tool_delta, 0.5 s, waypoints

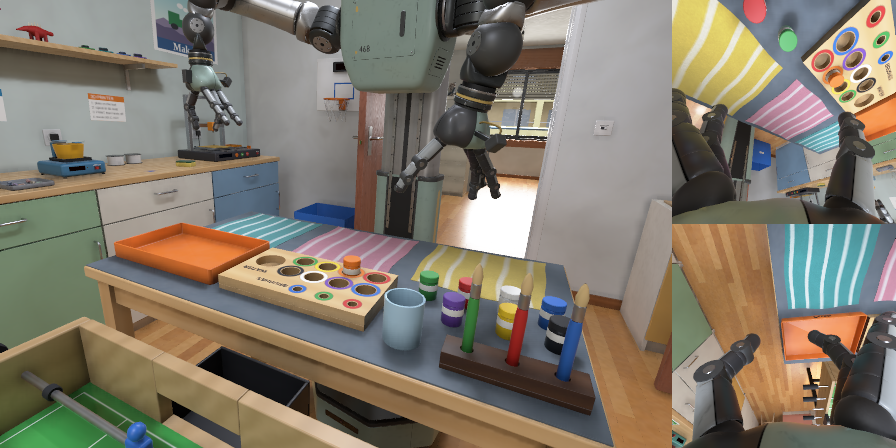R -354 25 1000, 0 100 -1, 88 -1 -47, 56, tips 0 -38 145, 23 99 132, 0 36 147, -23 99 132. L 191 118 634, -18 96 23, -96 -12 -25, 126, tips 0 76 145, 23 -102 129, 0 -74 147, -23 -102 129. Base. Camera 318, 1 29 96, 100 -2 0

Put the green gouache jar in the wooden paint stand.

R500500501500501502501t500499500i500504496m500500500r500504496 L514518488513518495500t500500500i500500500r500500500 B500500500
